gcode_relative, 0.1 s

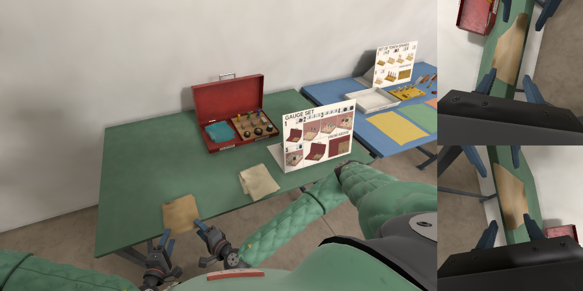R 384 1 11, 79 50 -34, 38 3 93, 56. L 375 119 11, 88 -34 -34, -37 -4 -93, 57. Base. Head -14 49. Camera 135 -18 796, 64 -16 -75, -25 -97 0

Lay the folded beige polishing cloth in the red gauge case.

T1 G91 G1 X5.5 Y1.6 Z0.2
T2 G91 G1 X5.2 Y-0.5 Z-0.8
